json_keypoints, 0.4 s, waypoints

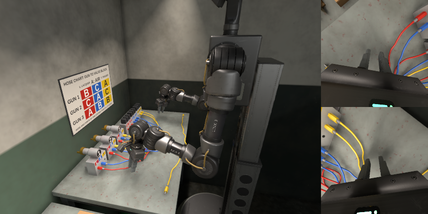R 488 -349 927, 24 -13 -96, -63 -77 -6, 25. L 442 307 923, 20 14 -97, 72 -69 5, 25. Base. Camera 118 874 1512, 27 -88 -39, -96 -28 -2
{"right": {"points": [459.0, -333.4, 1042.2, 502.2, -331.4, 928.1, 474.0, -365.9, 925.5]}, "left": {"points": [418.3, 290.1, 1039.3, 458.1, 291.2, 923.9, 426.1, 322.2, 921.7]}, "base": [0.0, 0.0, 0.000]}

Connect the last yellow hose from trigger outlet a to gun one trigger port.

{"right": {"points": [366.3, -384.2, 1034.8, 402.0, -403.2, 919.6, 361.5, -422.0, 918.8]}, "left": {"points": [317.8, 290.9, 1033.2, 350.6, 312.1, 917.6, 308.5, 326.8, 917.0]}}
